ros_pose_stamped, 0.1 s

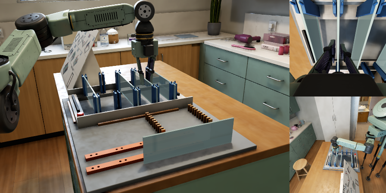R 759 83 101, 0 0 -100, -94 34 0, 14. Base. Camera 149 -623 405, 60 71 -37, 75 -66 -3
pose: {position: {x: 0.7587, y: 0.0826, z: 0.1007}, orientation: {x: -0.576, y: 0.818, z: 0.000, w: 0.001}}
gripper: {position: 0.0140}
base: {forward: 0.0000, left: 0.0000, turn_left: 0.000}

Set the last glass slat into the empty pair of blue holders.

pose: {position: {x: 0.7580, y: 0.0803, z: 0.1221}, orientation: {x: -0.570, y: 0.821, z: 0.000, w: 0.001}}
base: {forward: -0.0002, left: -0.0002, turn_left: 0.000}
